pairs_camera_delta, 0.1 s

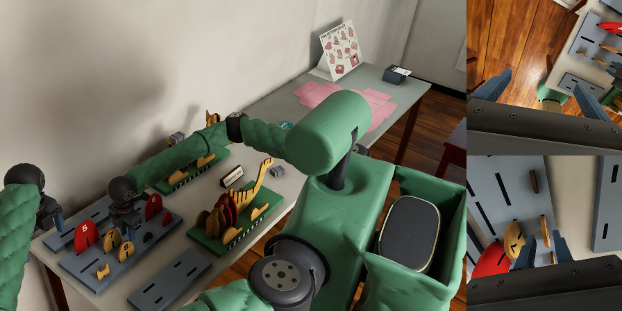R -368 277 1579, -4 80 59, 81 37 -45, 30. L -501 229 1192, -4 80 59, 47 -51 72, 110. Base. Camera 1296, 4 -80 -59

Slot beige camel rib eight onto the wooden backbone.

R: position x=+0 y=+3 z=+3 rotation rx=+0.0 ry=-0.2 rz=-0.1 | L: position x=-1 y=+1 z=+0 | base forward=+0 left=+0 turn_left=+0.0
